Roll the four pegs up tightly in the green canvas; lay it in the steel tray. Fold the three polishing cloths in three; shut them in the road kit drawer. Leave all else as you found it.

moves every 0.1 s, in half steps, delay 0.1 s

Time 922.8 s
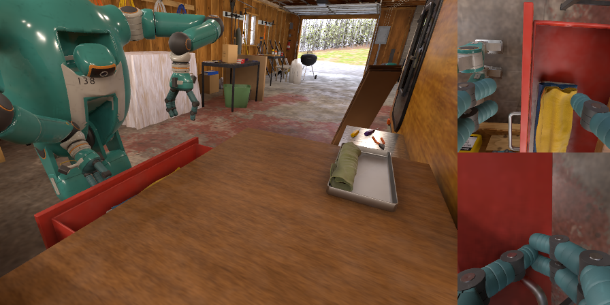C524 R413604408566563458444578529000t500495644i512504646m488504646e380533366 L458561469500600500587500451070t500544645i512457646m488458647e481486539

Rt500501500
R502500499
R504500499m500499500
R508500497499500498500i500499500
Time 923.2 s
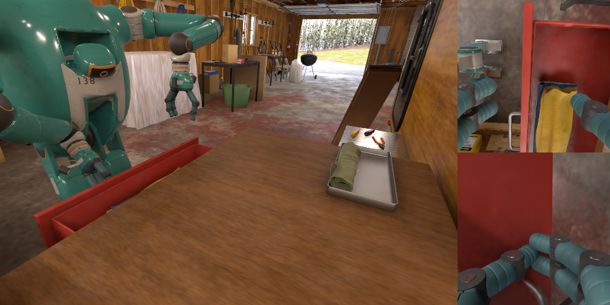C524 R413604408566563458444578529000t500496644i512504646m488504646e380533366 L458561469500600500587500451070t500544645i512457646m488458647e481486539

R511502494498500497500
R514502492496500495500
R517502489496500495500
R519500488498500494500t500502499i500498499m500498499
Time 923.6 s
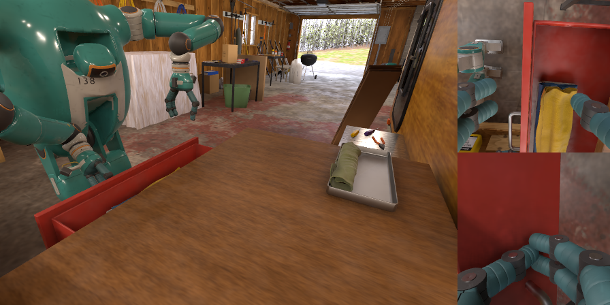C524 R415604407567561457446579528000t500496644i512504646m488504646e381533367 L458561469500600500587500451070t500544645i512457646m488458647e481486539

R526500485497500492500t500511494i500489494m500489494
R535502481494500492500t500518488i500481489m500481489
R545502473493502490500t500514492i500484492m500484492e514490502
R551500471493502488500t500509495i500488495m500488495e514488502
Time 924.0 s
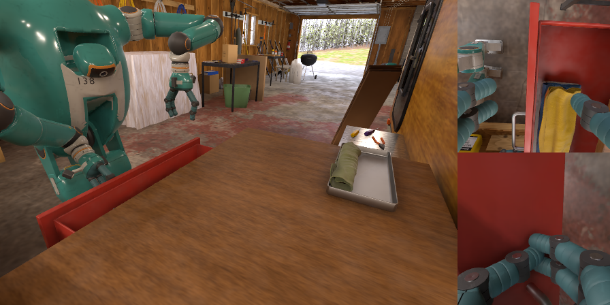C524 R418605405570557456449582526000t500501641i512504645m488504645e381533367 L458561470500600500587500451070t500544645i512457646m488458647e481486539

R553500470493502488500t500505498i500492497m500491497e511488502
R551500471493502488500t500502500i500494498m500494498
R553500470493500488500t500498502i500497500m500497500
R553500470492500489500t500499501i500497499
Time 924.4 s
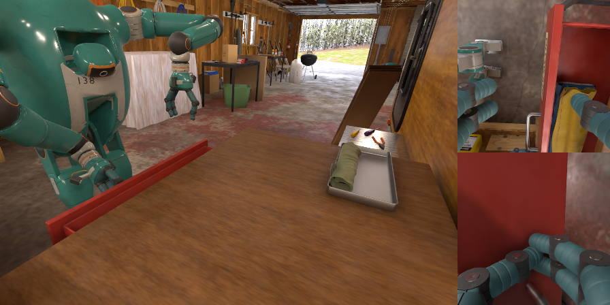C524 R426605400573550454455586523000t500500642i512504646m488504645e383532367 L458560470500600500587500451070t500544645i512457646m488458647e481486539

R553502470492502489500
R550502470493502488500t500501500i500496498m500496499
R551502468493502488500i500495498m500495499
R551502468492502489500t500502499m500495498
